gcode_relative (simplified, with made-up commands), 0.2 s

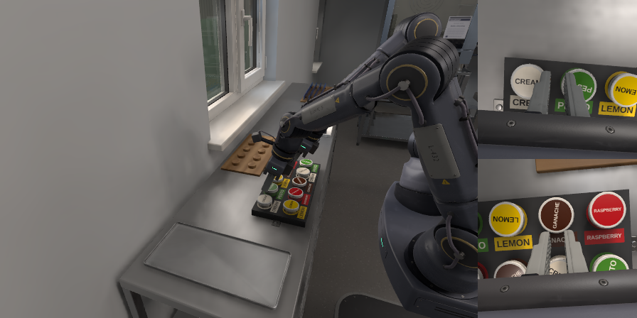R 486 -112 68, 42 0 -91, 1 -100 0, 16. L 525 50 67, 34 0 -94, 0 -100 0, 16. Base. Camera 335 729 556, 33 -81 -49, -93 -37 -3

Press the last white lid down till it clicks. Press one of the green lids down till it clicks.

T1 G91 G1 X-32.2 Y-1.0 Z-4.6
T2 G91 G1 X-0.4 Y-21.5 Z-4.6
